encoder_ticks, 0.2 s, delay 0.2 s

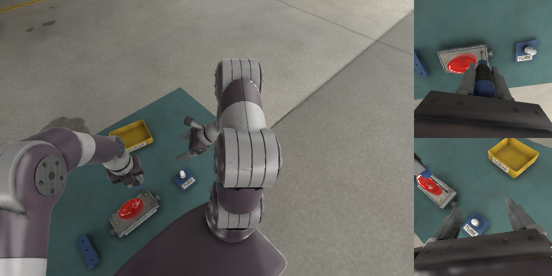R joints 41 8 64 95 81 48 17, 385 -257 179, 51 52 -68, 72 -69 1, 85. L joints -37 23 33 92 2 31 -163, 377 -50 190, 2 -3 -100, -32 -95 2, 30. Torso joints 872. Base. Camera -4 -50 857, 43 -38 -82, -66 -75 0
2516,2136,2780,3128,2973,2589,2240,85,1633,2308,2418,3093,2066,2398,190,30,872,0,0,2048

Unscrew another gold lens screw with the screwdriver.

2516,2136,2780,3128,2974,2589,2240,85,1623,2306,2420,3096,2023,2395,835,21,872,0,0,2048
